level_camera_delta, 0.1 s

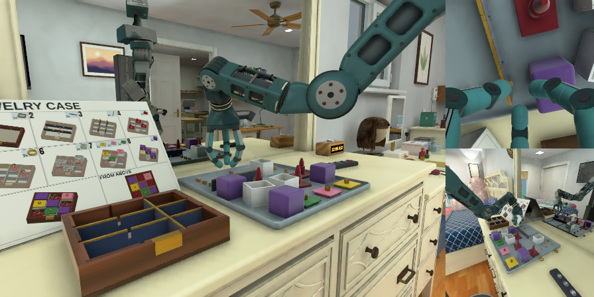R 8 146 696, 6 100 1, -10 1 -100, 23, tips 0 -20 153, 17 10 153, -17 10 153. Base. Camera 238, 0 15 99, 100 2 0

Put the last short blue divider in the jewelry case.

R519508537504522501500t500501500i499500500m500500500 B500500500
